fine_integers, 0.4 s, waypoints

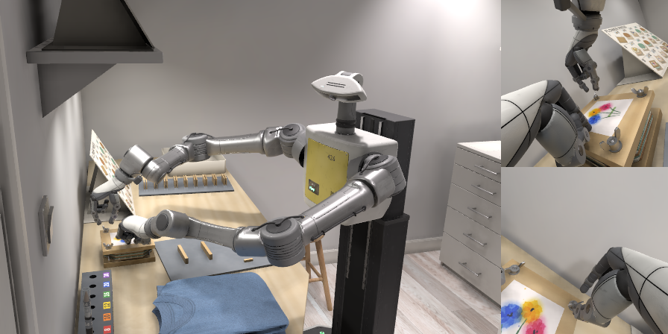R 779 -311 103, 4 -1 -100, 98 -21 4, 11, tips 15 31 134, 16 69 136, 7 47 80, -11 43 71. L 731 -188 67, 13 -49 -86, -57 67 -47, 0, tips 22 -47 87, 18 -56 136, 7 -47 81, -11 -44 71. Base. Camera 1098 1233 772, -47 -83 -30, -88 48 2
77880,-31148,10251,24158,19611,328,1092,1530,3078,13417,1645,6853,13575,691,4727,8023,-1090,4348,7140,73128,-18791,6733,9514,-28420,8205,0,2247,-4747,8669,1787,-5607,13567,653,-4660,8076,-1089,-4371,7120,0,0,0

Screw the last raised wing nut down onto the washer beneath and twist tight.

77968,-31321,9925,24168,19626,305,0,1584,3953,13223,1827,5816,13334,668,4628,7973,-1063,4351,6993,73292,-18704,4891,9642,-28393,7802,0,2273,-4748,8715,1777,-5454,13479,622,-4695,8090,-1091,-4372,7113,9,4,-3
